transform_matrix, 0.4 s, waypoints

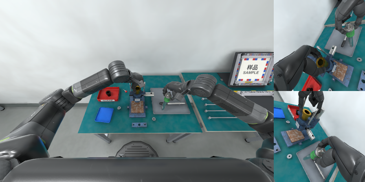R 386 -196 977, 0 0 -100, 86 51 0, 29, tips 15 24 124, 24 68 126, 7 68 125, -10 43 56, -22 42 50. L 430 -4 1004, 0 -2 -100, -81 58 -1, 33, tips 18 -21 124, 24 -70 125, 7 -69 125, -10 -43 56, -22 -42 51. Base. Head 0 52. Camera 69 -2 1444, 61 0 -79, 0 -100 0
right matrix: -0.506 0.862 -0.001 0.386 0.862 0.506 -0.001 -0.196 -0.001 -0.001 -1.000 0.977; gripper: 0.029; thumb: 0.015 0.024 0.124; index: 0.024 0.068 0.126; middle: 0.007 0.068 0.125; ring: -0.010 0.043 0.056; little: -0.022 0.042 0.050
left matrix: -0.583 -0.812 -0.005 0.430 -0.812 0.583 -0.017 -0.004 0.017 -0.006 -1.000 1.004; gripper: 0.033; thumb: 0.018 -0.021 0.124; index: 0.024 -0.070 0.125; middle: 0.007 -0.069 0.125; ring: -0.010 -0.043 0.056; little: -0.022 -0.042 0.051
base: 0.000 0.000 0.000
head: -0.001 0.908

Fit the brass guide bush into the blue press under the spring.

right matrix: -0.506 0.862 0.000 0.386 0.862 0.506 -0.001 -0.196 -0.001 -0.001 -1.000 0.980; gripper: 0.014; thumb: 0.017 0.055 0.113; index: 0.021 0.051 0.120; middle: 0.006 0.053 0.119; ring: -0.010 0.044 0.055; little: -0.021 0.042 0.050
left matrix: -0.583 -0.812 -0.007 0.430 -0.812 0.583 -0.017 -0.004 0.018 -0.004 -1.000 1.001; gripper: 0.019; thumb: 0.018 -0.050 0.115; index: 0.022 -0.056 0.121; middle: 0.006 -0.056 0.120; ring: -0.010 -0.044 0.055; little: -0.021 -0.042 0.051
